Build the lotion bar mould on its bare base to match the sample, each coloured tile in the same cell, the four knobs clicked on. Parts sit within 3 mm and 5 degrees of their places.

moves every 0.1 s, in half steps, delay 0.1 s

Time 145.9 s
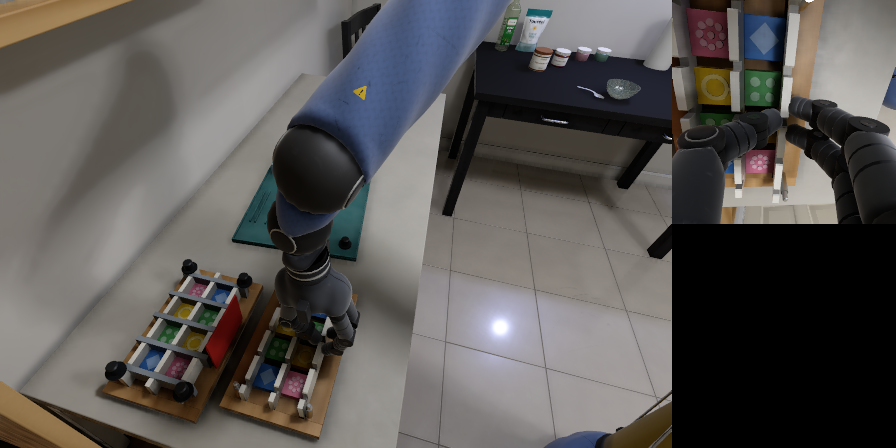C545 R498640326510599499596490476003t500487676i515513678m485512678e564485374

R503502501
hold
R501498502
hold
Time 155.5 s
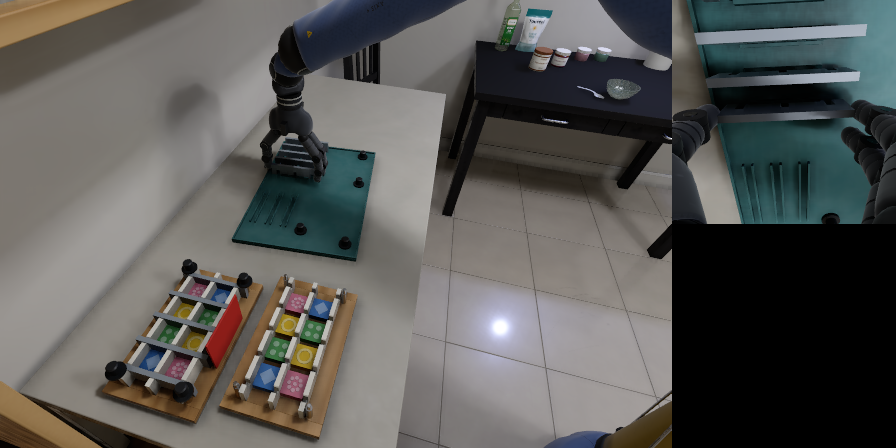C545 R476645454500600500596500471125t500425678i515575678m485571679e566508389

Ri500492501
Ri500491501m500499500
hold
hold
R501498497t500506500i500491501m500498500
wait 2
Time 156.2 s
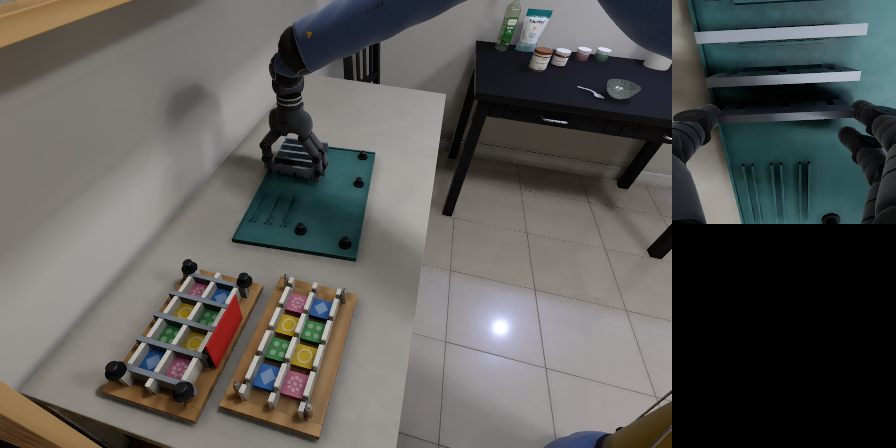C545 R476645453500600500596500471123t500426677i515575678m485568679e566508389

hold
R503476492
R505458482
R506458457
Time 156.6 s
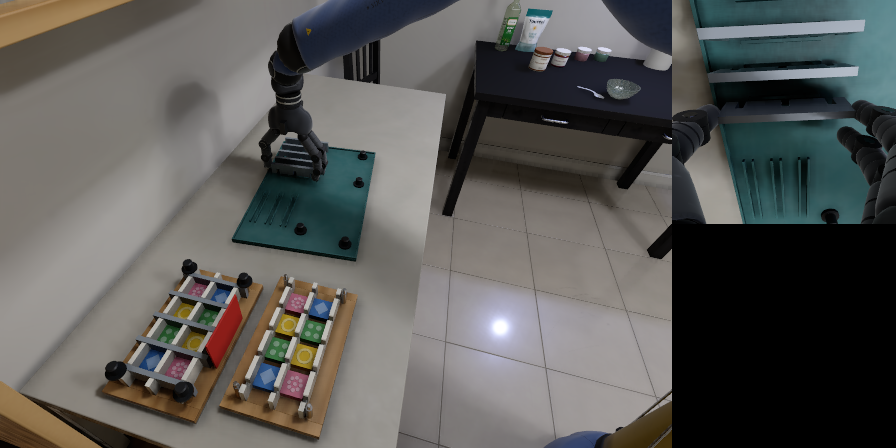C545 R476641452500600500596500471123t500426677i515575678m485568679e567504389

R508472429500502500500
R510482409
R511486397
R511488393499502498500e507478492
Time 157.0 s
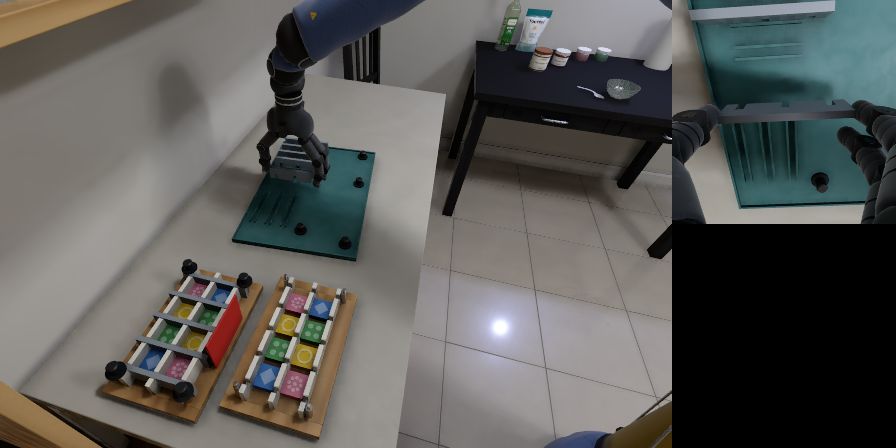C545 R478637433500600501595500470123t500426677i515575678m485568679e571492386

R511486393e506484495
R509486394498502501500e503484492
R509486394
R511486393497502499500
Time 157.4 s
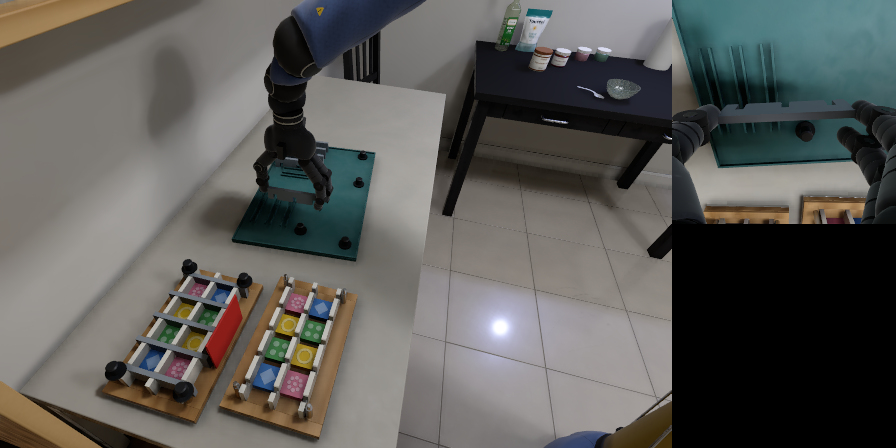C545 R480635412499600501595501468123t500426677i515575678m485568679e574486385

R511486393
R511486393499502498500
R512488395
R512488395497502499500
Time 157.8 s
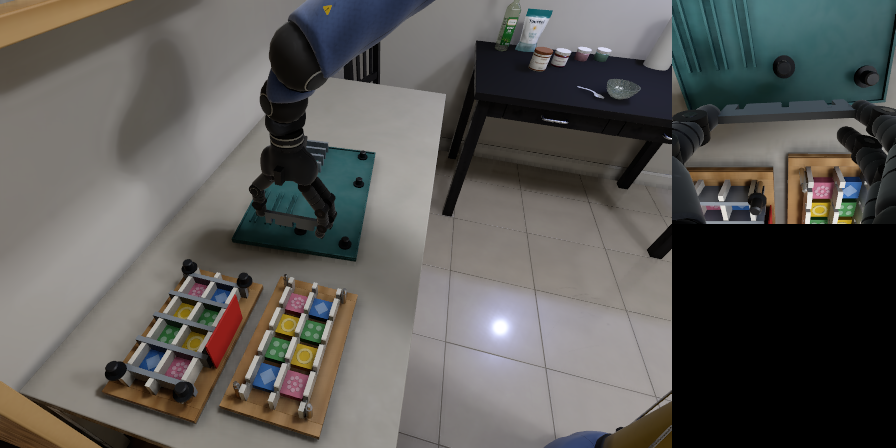C545 R481632388500600501594501467123t500426677i515575678m485568679e576480382

R511486393498502501500
R511486393
R512486395499502498500
R512486395
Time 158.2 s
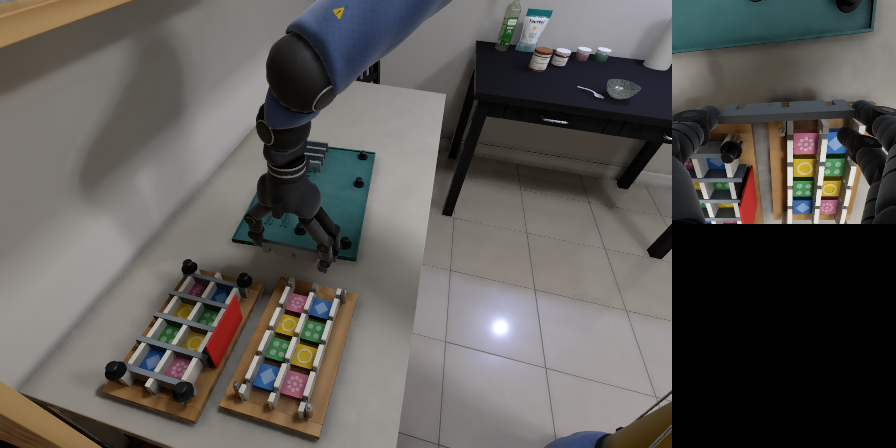C545 R484630361499600501594501465123t500426677i515575678m485568679e575477379

R512486395498502501500
R512486395498502501500
R512488396
R510496411499502498500
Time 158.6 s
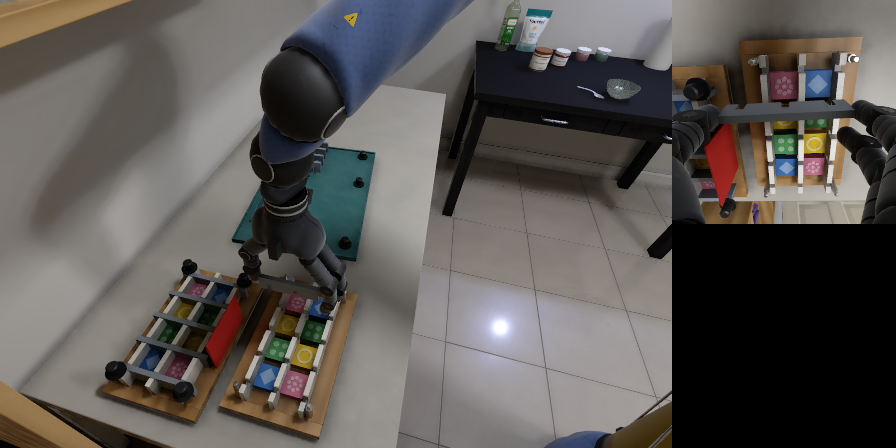C545 R485628340499600501593501464123t500426677i515575678m485568679e572478377

R509504431
R505516460
R505526482
R504518494
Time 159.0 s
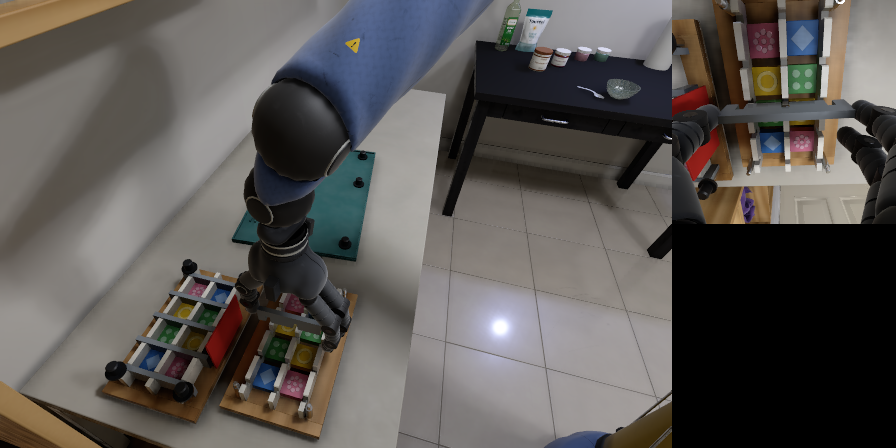C545 R486631328500600501593500463123t500426677i515575678m485568679e567481374

hold
hold
hold
hold
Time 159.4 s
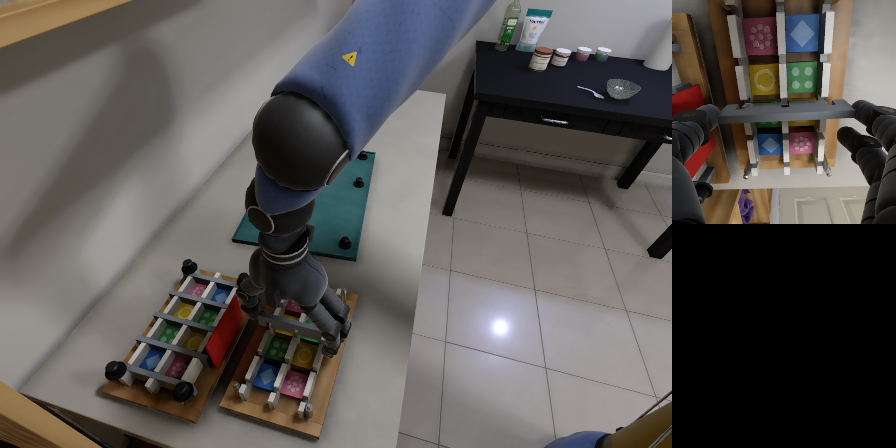C545 R486633327500600501593500463123t500426677i515575678m485568679e566483374

hold
R503498501
hold
R503496501
hold
R503496501
hold
